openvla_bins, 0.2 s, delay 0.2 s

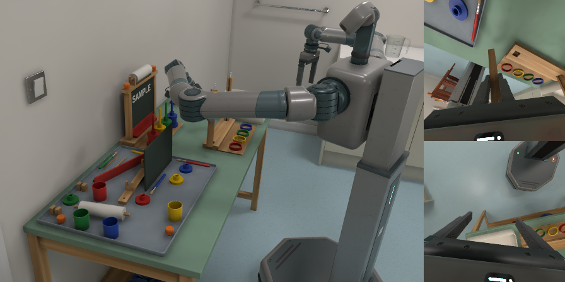R 472 -290 2111, -6 89 46, -62 33 -71, 128. L -7 -96 1798, 56 76 33, -25 -22 94, 23. Base. Camera 1671, 6 -89 -46

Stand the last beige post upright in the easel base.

128 128 129 128 128 128 255 129 126 144 141 156 136 1 128 128 128
